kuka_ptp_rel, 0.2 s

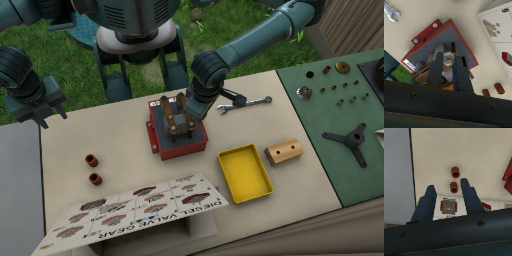R joints 92 67 -72 123 -78 106 -141, 356 -275 240, 0 -1 -100, -33 94 -1, 40. L joints 108 32 -99 104 -75 87 111, 431 99 212, 0 0 -100, 65 -76 0, 16. Torso joints 397. Base. Camera 754 -57 881, -40 17 -90, 28 96 5

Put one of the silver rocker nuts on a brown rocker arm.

L: PTP_REL {A1 1.16, A2 -0.73, A3 -0.94, A4 1.50, A5 0.62, A6 -1.14, A7 20.11}
L: GRIP(7.4)
